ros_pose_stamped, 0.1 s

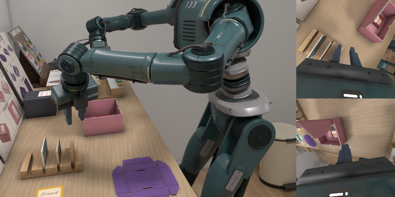R 417 -155 132, -1 50 -86, 4 -86 -50, 0. L 507 242 117, 11 -48 -87, -92 -39 10, 26. Base. Camera 441 1186 451, -14 -94 -30, -99 16 -5
right_pose: {position: {x: 0.4166, y: -0.1553, z: 0.1318}, orientation: {x: -0.965, y: -0.021, z: 0.001, w: 0.261}}
right_gripper: {position: 0.0000}
left_pose: {position: {x: 0.5068, y: 0.2418, z: 0.1167}, orientation: {x: 0.812, y: -0.524, z: 0.183, w: 0.180}}
left_gripper: {position: 0.0264}
base: {forward: 0.0000, left: 0.0000, turn_left: 0.000}

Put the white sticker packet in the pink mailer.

right_pose: {position: {x: 0.4167, y: -0.1553, z: 0.1317}, orientation: {x: -0.965, y: -0.020, z: 0.001, w: 0.261}}
right_gripper: {position: 0.0005}
left_pose: {position: {x: 0.5577, y: 0.2706, z: 0.1065}, orientation: {x: 0.748, y: -0.621, z: 0.167, w: 0.161}}
base: {forward: -0.0001, left: -0.0001, turn_left: 0.000}
